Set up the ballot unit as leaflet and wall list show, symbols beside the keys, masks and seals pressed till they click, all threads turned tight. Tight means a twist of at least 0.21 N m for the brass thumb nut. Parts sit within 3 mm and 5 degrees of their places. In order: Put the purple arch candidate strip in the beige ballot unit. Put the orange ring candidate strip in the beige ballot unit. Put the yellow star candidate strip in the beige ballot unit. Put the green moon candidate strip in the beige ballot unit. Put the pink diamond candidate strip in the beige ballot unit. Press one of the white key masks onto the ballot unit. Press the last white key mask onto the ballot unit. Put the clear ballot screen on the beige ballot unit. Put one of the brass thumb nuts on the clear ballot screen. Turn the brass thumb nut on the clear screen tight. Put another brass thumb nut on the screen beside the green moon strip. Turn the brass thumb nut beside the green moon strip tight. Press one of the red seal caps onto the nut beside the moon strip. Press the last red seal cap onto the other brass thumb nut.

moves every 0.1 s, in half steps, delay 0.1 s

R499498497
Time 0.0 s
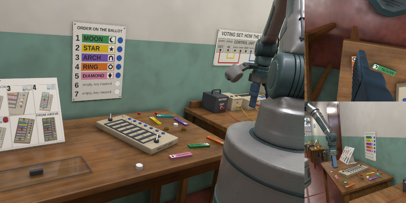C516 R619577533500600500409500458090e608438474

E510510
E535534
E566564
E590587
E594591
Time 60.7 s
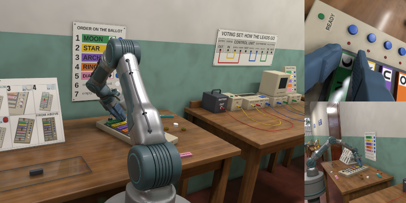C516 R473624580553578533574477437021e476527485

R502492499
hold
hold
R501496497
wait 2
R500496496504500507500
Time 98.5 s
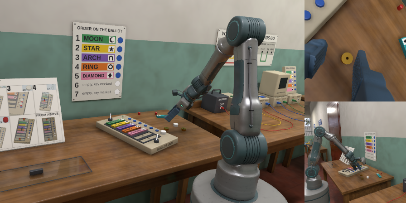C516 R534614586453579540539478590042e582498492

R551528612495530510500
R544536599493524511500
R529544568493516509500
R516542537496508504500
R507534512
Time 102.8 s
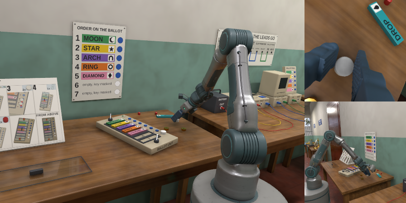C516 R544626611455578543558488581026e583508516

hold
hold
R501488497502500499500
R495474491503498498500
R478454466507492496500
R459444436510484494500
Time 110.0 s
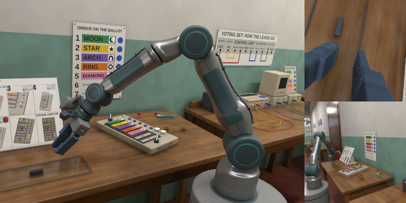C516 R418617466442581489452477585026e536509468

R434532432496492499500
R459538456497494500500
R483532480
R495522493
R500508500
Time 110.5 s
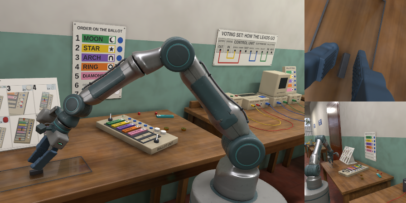C516 R406625453444581484447479583026e522519464

hold
R502500501
hold
hold
hold
hold
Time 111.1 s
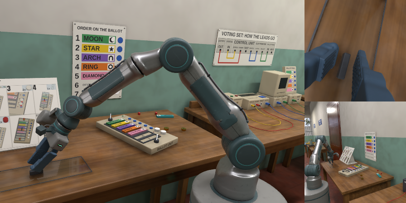C516 R406626453443581484448479583026e521520464

R504496501
hold
R504496501
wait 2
R501504498500500500494
R498514496
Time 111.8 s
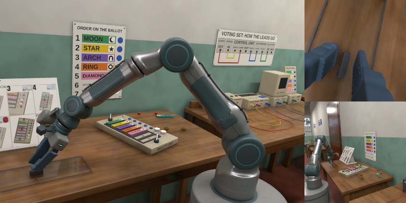C516 R406626454443581484448479583026e522520464

R498522496
R501524498
R503516500
R503510500
R503504500
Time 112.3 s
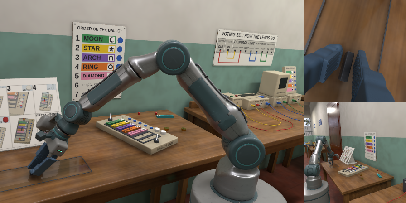C516 R405632453443581484448480583020e519523464

hold
hold
hold
R501496498500500500480
hold
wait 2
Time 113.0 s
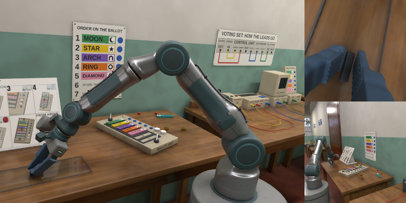C516 R405632453444581484448480583011e519523464

hold
hold
R504492498
R503486500
R503476500
R503464500
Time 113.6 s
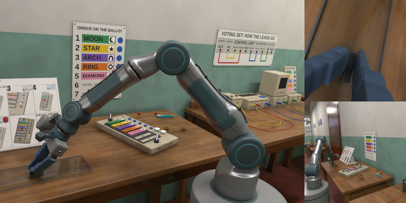C516 R405631453444581484448480583011e519522464

R503460500
R503464500
R503476500
hold
hold
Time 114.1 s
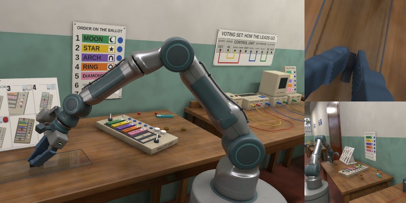C516 R406624453444581484448480583011e522520464

hold
R503480500
R503460500502496504500
R506424505514484512500
R509398511527470518500
R514390517541456521500
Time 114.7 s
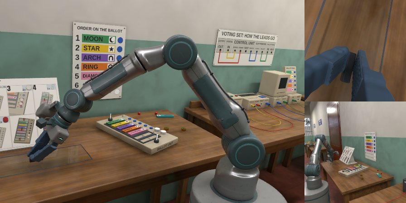C516 R406618454442580484445475580011e525517464

R518404522551448521500
R521422527557444519500
R525430531557444516500
R530438537558446514500
R531442541561446512500
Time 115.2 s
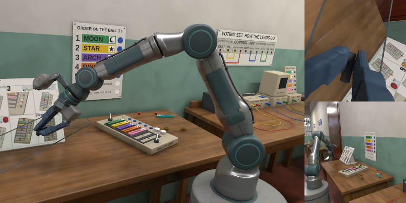C516 R410595460434575490426439530011e539507465

R535448546563448510500
R540452549562448508500
R544460554562448504500
R545464557565448502500
R546470559565450500500
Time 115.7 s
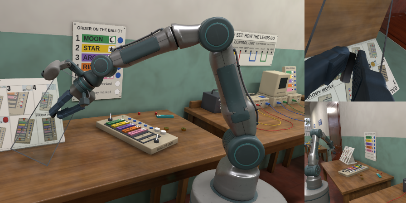C516 R420583473431573499436439454011e554500467

R548474559564450498500
R549480562564452494500
R549484564566452491500
R549488564567450489500
R549488563564450488500
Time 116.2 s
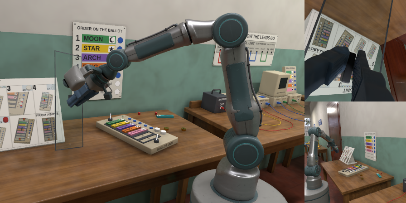C516 R431578489432572511467483407011e564497468

R552492563564452486500
R552494565564452483500
R553496564564452479500
R551496564563452477500
R552496563562452476500
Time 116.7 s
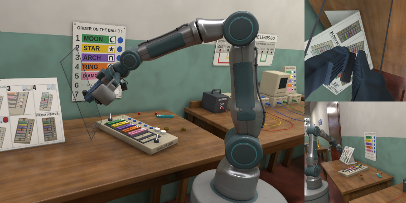C516 R442577503434572521507533406011e571495469

R552496564562452474500
R551498566560452471500
R552500565559452470500
R554502565558454469500
R554504565558454467500
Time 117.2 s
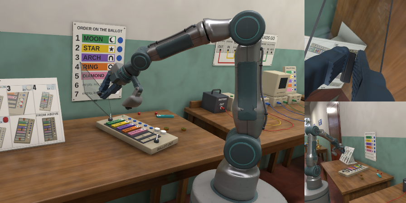C516 R454578520439572533553567448011e576495469

R552506564555454463500
R551510564553454459500
R552514563552452457500
R552518562551452455500
R549522558548452454500
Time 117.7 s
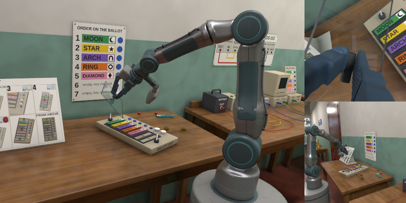C516 R467581536447573543583555510011e579494469

R547528555545452451500
R546538554540452449500
R545552552536452447500
R542576547528456447500
R538592541520462450500
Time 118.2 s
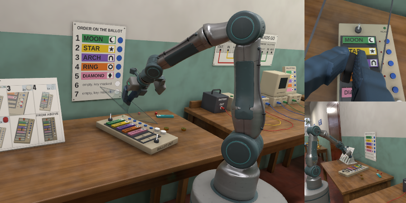C516 R478590550458575551580505560011e575495473

R526590525508476466500
R513572510499490480500
R506546498
R502526496
R503510498
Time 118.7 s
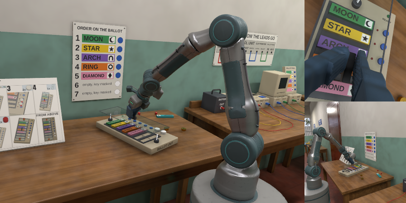C516 R483610557469581549565480573011e564498482

hold
hold
hold
R502500496498500501500
R502502496
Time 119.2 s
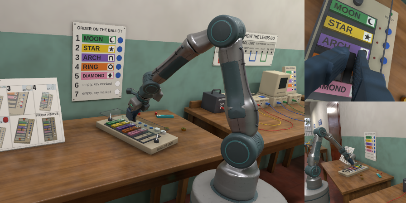C516 R483612556469581549565480573011e564499482

R503506498
R502508499
R502510499
R502506499
R503502498
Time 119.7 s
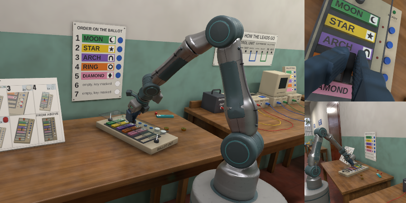C516 R483615556469582549565481573011e562499483

hold
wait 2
R502500499
R502506499
R502514499
R503518498499500503500
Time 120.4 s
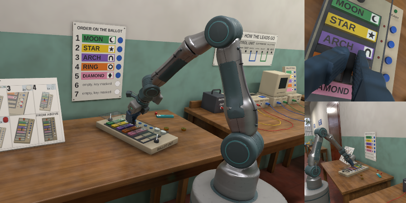C516 R483616556469582549565481573011e561500484

R503518498
R504514499
R504508499
R503504498
hold
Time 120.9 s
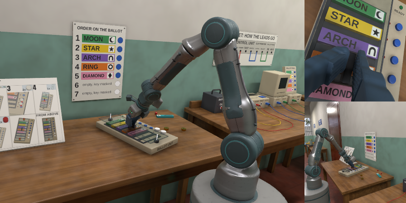C516 R483621556468582548565482573011e559501486

R502498499
hold
hold
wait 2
R503496498500500500510
R503496498500500500508
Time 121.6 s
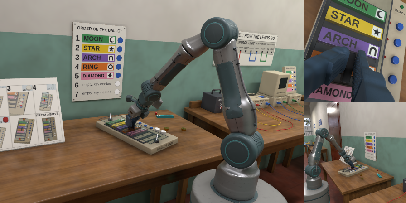C516 R483621556468582548565482573011e559501486

hold
R502498499
hold
R503496501
R503490501
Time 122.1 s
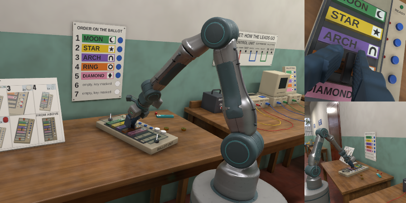C516 R483621556468582548565482573019e559501486

R503482501
R506472501500502500522
R522452507500504507500
R542438519499510513500
R579448535494524516500
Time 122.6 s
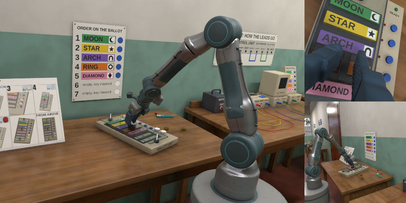C516 R485614557467581549567484572039e566498482

R605472548488538514500
R621492556485546513500
R625502557483550512500
R626508555483550512500
R626512553483552513500
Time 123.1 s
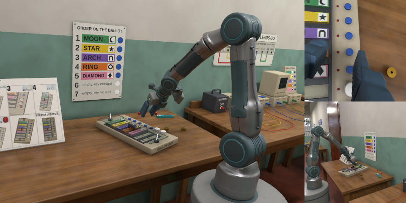C516 R509609569472582550587499549041e575496481

R627514554480554506500
R626520553473556500500
R623528549461556492500
R616534542449554487500
R602542533442548486500
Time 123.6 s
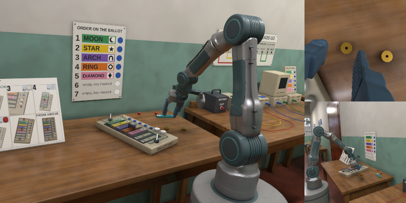C516 R540614582490591540599509504041e579497488

R586550526441540488500
R561554515454528492500
R534552507472514494500
R514538499489506497500
R503522497
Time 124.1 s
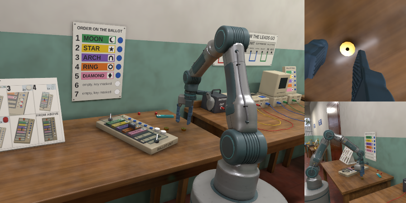C516 R559628588504600499596496474041e577508514

R501508498
hold
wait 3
R499498498
R497500497
hold
